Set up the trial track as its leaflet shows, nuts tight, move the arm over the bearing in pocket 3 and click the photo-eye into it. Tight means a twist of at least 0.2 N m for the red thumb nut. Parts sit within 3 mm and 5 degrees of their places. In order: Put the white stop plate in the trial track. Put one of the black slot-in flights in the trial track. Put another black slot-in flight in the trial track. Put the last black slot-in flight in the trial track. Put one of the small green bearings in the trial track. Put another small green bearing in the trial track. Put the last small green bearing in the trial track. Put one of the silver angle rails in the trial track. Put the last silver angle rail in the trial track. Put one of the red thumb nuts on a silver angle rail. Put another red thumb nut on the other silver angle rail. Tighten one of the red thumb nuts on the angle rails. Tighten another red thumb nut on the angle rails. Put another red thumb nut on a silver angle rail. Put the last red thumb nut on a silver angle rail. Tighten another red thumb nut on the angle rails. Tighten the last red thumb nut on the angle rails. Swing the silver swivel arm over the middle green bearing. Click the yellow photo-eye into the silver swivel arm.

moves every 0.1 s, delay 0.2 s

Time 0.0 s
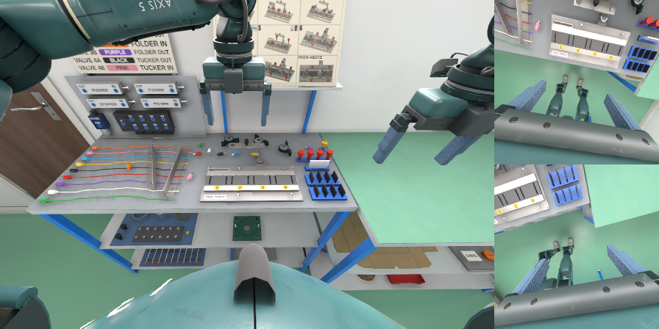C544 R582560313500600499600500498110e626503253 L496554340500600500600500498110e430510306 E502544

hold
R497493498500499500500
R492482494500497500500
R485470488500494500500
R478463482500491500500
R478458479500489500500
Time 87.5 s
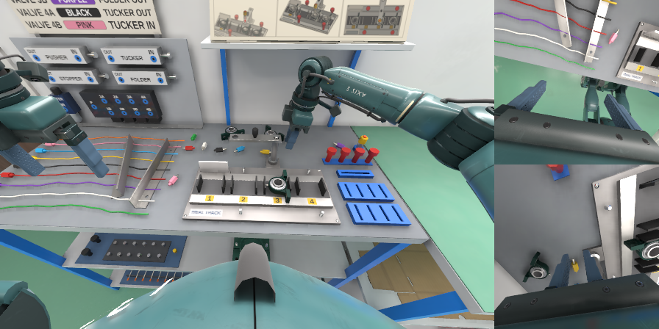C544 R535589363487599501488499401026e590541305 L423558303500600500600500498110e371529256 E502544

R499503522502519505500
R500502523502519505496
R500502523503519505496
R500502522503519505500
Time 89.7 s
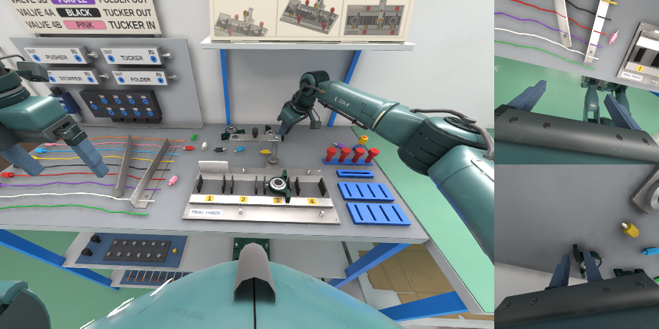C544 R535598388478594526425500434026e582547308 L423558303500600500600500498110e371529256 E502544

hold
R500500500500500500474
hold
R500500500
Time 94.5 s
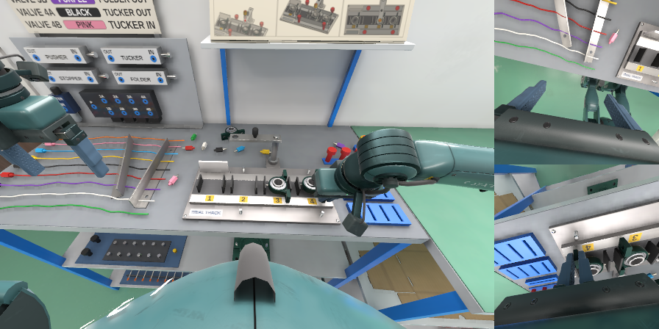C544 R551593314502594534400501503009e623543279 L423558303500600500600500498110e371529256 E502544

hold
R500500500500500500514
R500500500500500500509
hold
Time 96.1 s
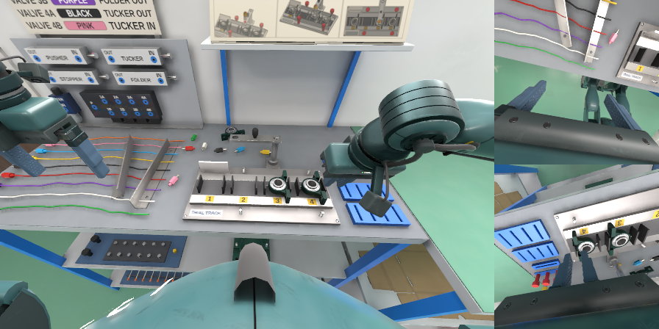C544 R551578314502594534400501503018e623536279 L423558303500600500600500498110e371529256 E502544

R500500500 B500505504
B500512510
B500521516
B501527520
B501531523
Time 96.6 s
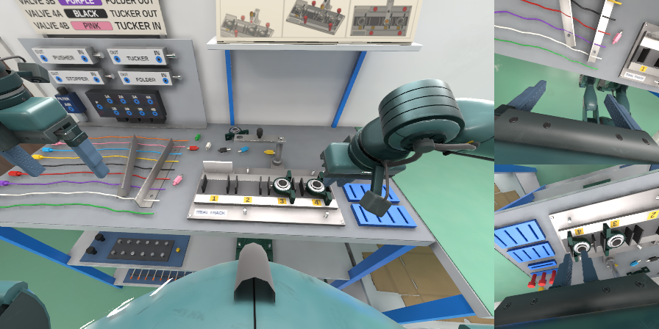C544 R551578314502594534400501503018e624536279 L423558303500600500600500498110e372529256 E502544

B501530523
B500527521
B500521516
B500513510
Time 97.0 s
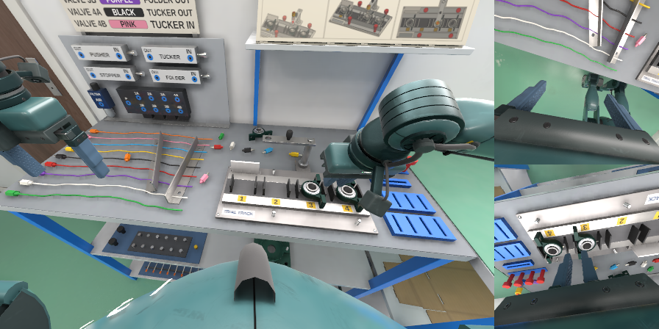C544 R551578314502594534400501503018e625536278 L423558303500600500600500498110e373529256 E502544

B501506505
B501506505
B502513511
B503522517
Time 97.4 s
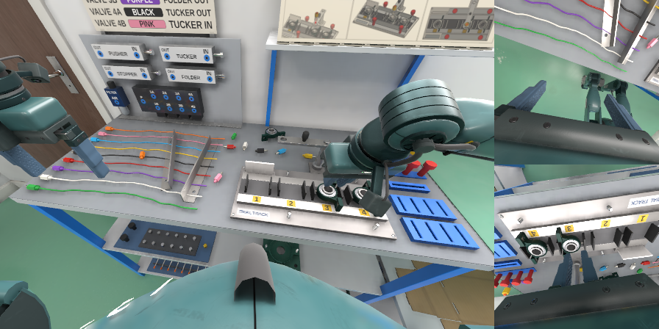C544 R551578314502594534400501503018e623536279 L423558303500600500600500498110e371529256 E502544

B504529522
B504532524
B504530523
B503525519
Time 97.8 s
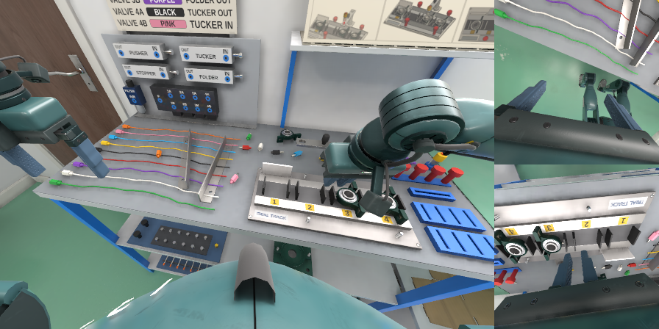C544 R551578314502594534400501503018e625536278 L423558303500600500600500498110e373529256 E502544

B502518514
B501509507
B501505504
B502509507
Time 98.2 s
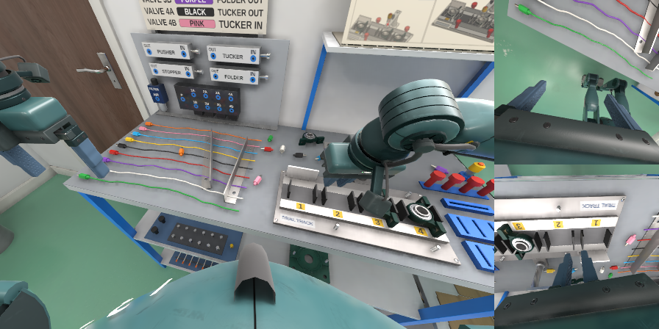C544 R551578314502594534400501503018e624536279 L423558303500600500600500498110e372529256 E502544

B504518514
B506526520
B507530523
B507530523
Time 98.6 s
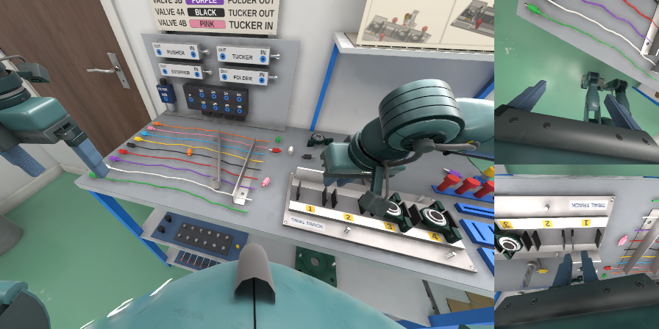C544 R551578314502594534400501503018e624536278 L423558303500600500600500498110e373529256 E502544

B506528522
B505523518
B504515512
hold
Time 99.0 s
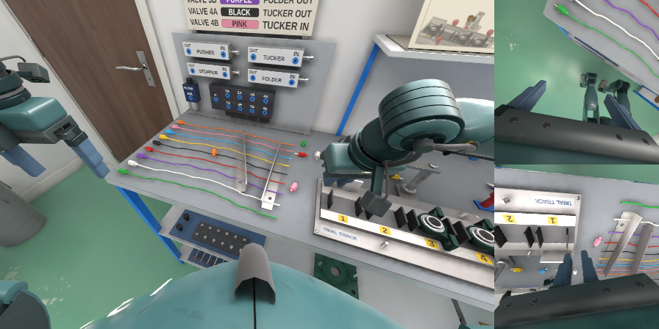C544 R551578314502594534400501503018e625536278 L423558303500600500600500498110e373529256 E502544

hold
hold
hold
hold
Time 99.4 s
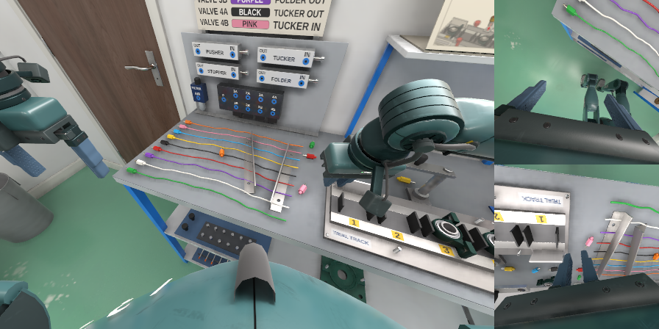C544 R551578314502594534400501503018e622536280 L423558303500600500600500498110e371529256 E502544

hold
hold
E490499
E465497
E431495
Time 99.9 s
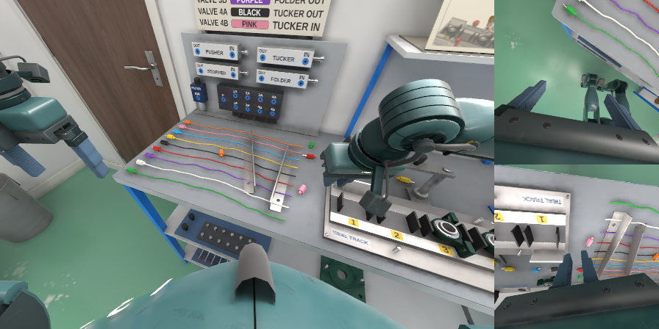C544 R551578314502594534400501503018e623536280 L423558303500600500600500498110e371529255 E502544

E400492
E384491
E389491
E414493
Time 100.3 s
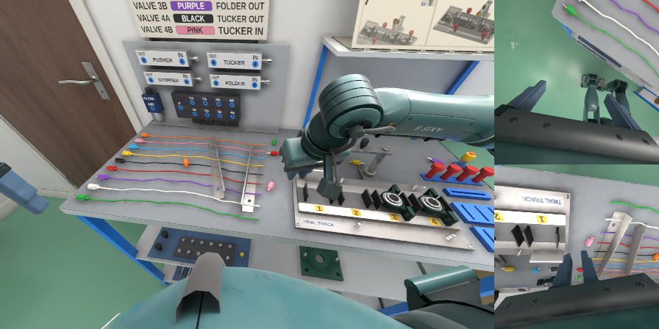C542 R525578324492594533403501475018e604536311 L406558277500600500596500526110e369530217 E485543

hold
hold
hold
hold
